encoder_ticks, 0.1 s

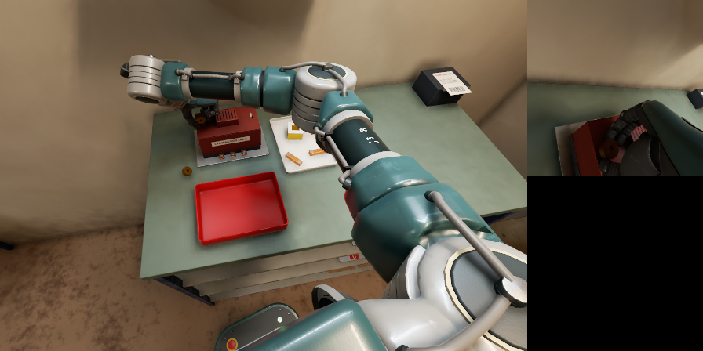R joints 77 19 -84 78 44 -104 112, 635 -75 116, -1 0 -100, 54 -84 -1, 24, tips 16 26 124, 23 66 125, 6 64 124, -10 41 65, -22 40 59. Torso joints 777. Base. Head -24 57. Camera 118 -30 604, 49 -22 -84, -41 -91 0
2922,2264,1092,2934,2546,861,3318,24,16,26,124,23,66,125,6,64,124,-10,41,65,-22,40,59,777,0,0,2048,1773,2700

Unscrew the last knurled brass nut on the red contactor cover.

2928,2311,1071,2996,2538,938,3228,7,16,36,121,23,62,124,6,63,123,-10,41,63,-21,40,56,779,0,0,2048,1773,2700
